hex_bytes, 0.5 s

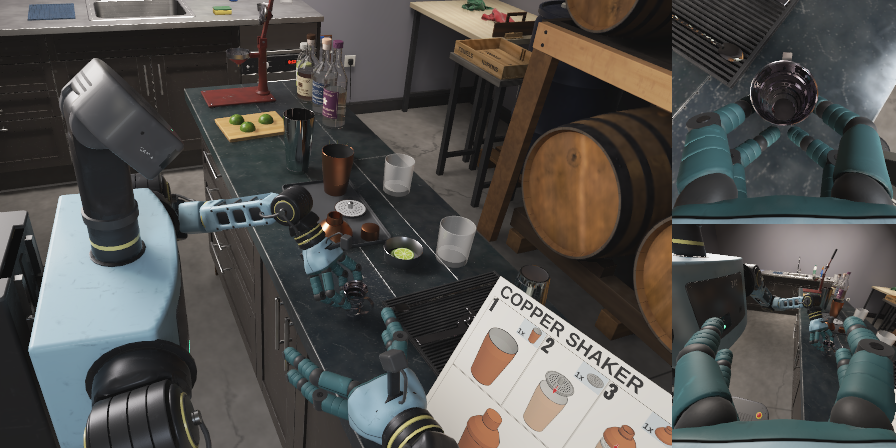R 39 504 489, -46 7 89, 88 -10 46, 112, tips 19 -66 131, 19 66 131, -19 66 131, -19 -66 131. L 68 771 884, 54 77 -35, -54 0 -84, 37, tips 19 26 131, 19 -27 131, -19 -12 127, -19 12 127. Base. Camera 812, 3 55 83, 100 -6 0

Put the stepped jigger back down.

8008008008008008000008008008008008008008008008008008008008008008008008008007108008D480D80070281B8006F882680091681F800800800
